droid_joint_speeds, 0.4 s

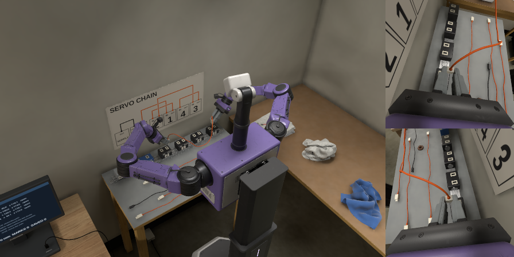R joints 104 59 52 82 129 69 -110, 546 -272 146, 2 66 -75, 100 -4 0, 16. L joints 87 38 78 83 110 62 -81, 559 62 146, -3 -64 -77, -100 4 0, 16. Torso joints 790. Base. Camera -698 775 1550, 60 -43 -67, -58 -81 0

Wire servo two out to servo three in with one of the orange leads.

[-0.26, -0.15, 0.06, -0.25, 0.12, -0.05, -0.17, 1.00, -0.18, -0.13, 0.02, -0.26, 0.05, -0.03, -0.19, 1.00, 0.000, 0.000, 0.000, 0.000]
